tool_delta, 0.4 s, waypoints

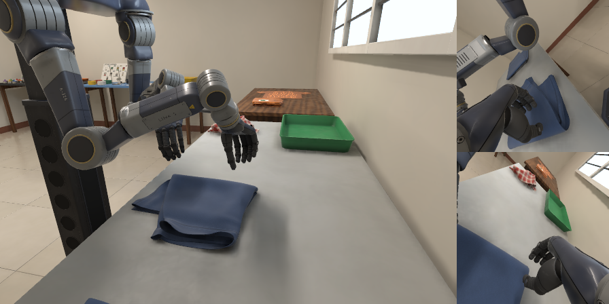R 20 279 682, 11 99 -5, 40 0 92, 34, tips 15 22 124, 21 71 125, 4 72 125, -12 72 122, -27 73 109. L -170 279 748, 21 97 -9, 13 6 99, 34, tips 15 -22 124, 21 -71 125, 4 -71 125, -12 -71 122, -28 -73 110. Base. Camera 386, 0 35 94, 100 1 0

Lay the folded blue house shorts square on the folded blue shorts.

R491502506500501500499t500500500i500500500m500500500r500500500l500500500 L491499505500502500500t500500500m500500500r500500500l499500500 B503500500
